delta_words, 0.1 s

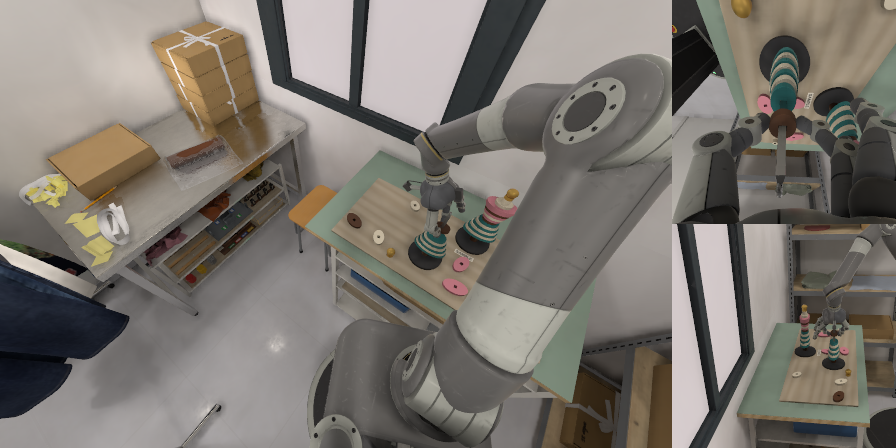R 327 668 447, 31 92 -23, 59 0 80, 32, tips 0 -30 176, 30 95 176, 0 25 177, -30 95 176. Base. Camera 869, 0 83 56, 100 0 0

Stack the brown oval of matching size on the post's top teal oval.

R down 20 tipnear 2 tipright 4 close 15t500508498i500500500m500491498r500500499 B500500500
